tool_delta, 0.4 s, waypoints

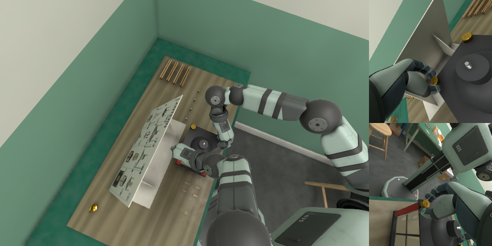R 208 686 223, 3 100 -6, 47 -7 -88, 26, tips 13 20 105, 20 58 106, 5 59 105, -8 34 55. L 46 687 156, -6 100 4, 85 7 -53, 25, tips 13 -21 105, 20 -58 105, 6 -58 105, -8 -34 55. Base. Camera 880, 8 92 38, 100 -8 0

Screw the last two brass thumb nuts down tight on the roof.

R500501501500500501493t500505500i500495500m500495500r500500500 L500501501500500501494t499495500i500503500m500504500r500500500 B500500500
